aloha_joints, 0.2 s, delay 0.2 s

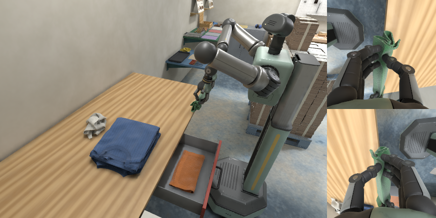R joints 120 25 -113 134 -68 4 15, 408 -100 979, 17 -1 -98, -98 -1 -17, 4, tips 0 -8 143, 23 7 145, 0 13 147, -23 8 145. L joints 118 27 -110 134 -70 3 15, 405 99 976, 17 0 -99, 99 0 17, 6, tips 0 10 143, 23 -9 145, 0 -13 147, -23 -8 145. Torso joints 725. Base. Camera 200 1220 1635, 32 -77 -55, -91 -41 3
[2.054, 0.464, -1.928, 2.340, -1.229, 0.057, 0.268, 0.05, 0.000, 0.010, 0.143, 0.023, -0.009, 0.145, 0.000, -0.013, 0.147, -0.023, -0.008, 0.145, 2.095, 0.444, -1.965, 2.335, -1.192, 0.068, 0.265, 0.03, 0.000, -0.008, 0.143, 0.023, 0.007, 0.145, 0.000, 0.013, 0.147, -0.023, 0.008, 0.145, 0.725, 0.000, 0.000, 0.000]

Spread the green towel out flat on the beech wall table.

[2.054, 0.465, -1.928, 2.340, -1.229, 0.057, 0.268, 0.00, 0.000, 0.002, 0.139, 0.023, -0.006, 0.144, 0.000, -0.006, 0.144, -0.023, -0.006, 0.145, 2.095, 0.445, -1.965, 2.336, -1.192, 0.067, 0.264, 0.00, 0.000, -0.002, 0.140, 0.023, 0.006, 0.144, 0.000, 0.005, 0.144, -0.023, 0.006, 0.144, 0.725, -0.005, 0.113, -0.005]
